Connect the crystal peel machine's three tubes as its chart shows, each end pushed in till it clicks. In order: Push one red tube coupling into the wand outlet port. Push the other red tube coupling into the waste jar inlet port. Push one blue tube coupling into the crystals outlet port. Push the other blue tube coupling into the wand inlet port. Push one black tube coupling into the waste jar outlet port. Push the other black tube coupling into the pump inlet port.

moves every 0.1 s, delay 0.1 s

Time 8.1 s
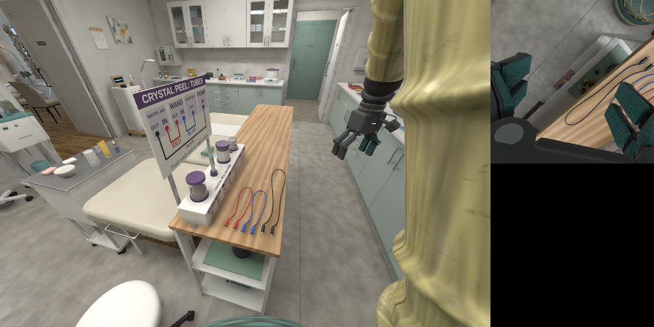C536 R590580370500600500404500471075e527465285

R452523495500474500474e493497486
R445526495500468500500e498495485
R445526495500463500500e505493487
R446526495500460501500e511494490
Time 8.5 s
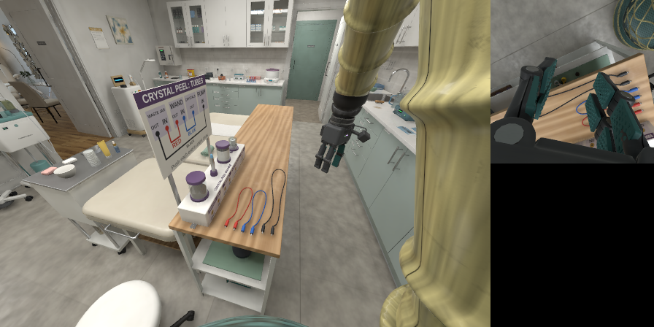C536 R568591368501600500427501432050e525463280

R448525496500460501500e515495494
R451524496500461501500e517496498
R451523495500460501500e518497503
R452522496500460501500e518498507
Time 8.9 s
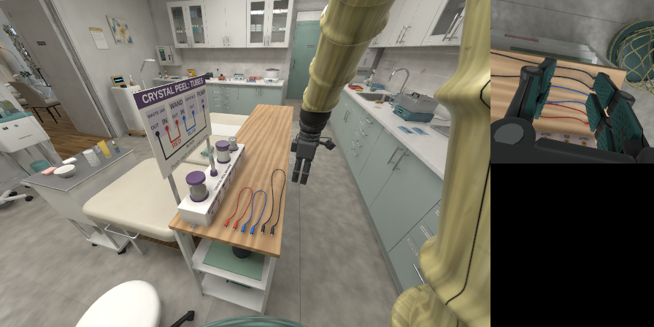C536 R547601366501600500478500403050e530462279

R452523496500459501500e516500511
R452524496500460501500e515503515
R451524496500460501500e512505518
R451524496500460501500e508507522
